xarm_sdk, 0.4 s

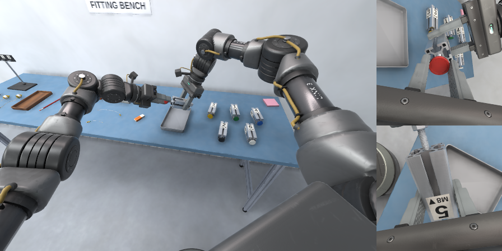R 660 -267 980, 8 44 -89, 100 2 9, 40. L 654 -184 1032, 6 -86 -50, -65 -42 64, 29. Camera 125 -36 1398, 65 -31 -69, -43 -90 0
right.set_servo_cartesian([660.2, -266.6, 980.4, 173.9, -26.1, 93.8])
right.set_gripper_position(308)
left.set_servo_cartesian([654.0, -184.1, 1031.7, 128.2, -35.5, -20.7])
left.set_gripper_position(223)

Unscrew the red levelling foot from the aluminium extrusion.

right.set_servo_cartesian([660.2, -268.2, 980.4, 173.9, -26.1, 93.8])
right.set_gripper_position(3)
left.set_servo_cartesian([653.7, -182.9, 1032.6, 122.0, -19.4, -7.7])
left.set_gripper_position(176)
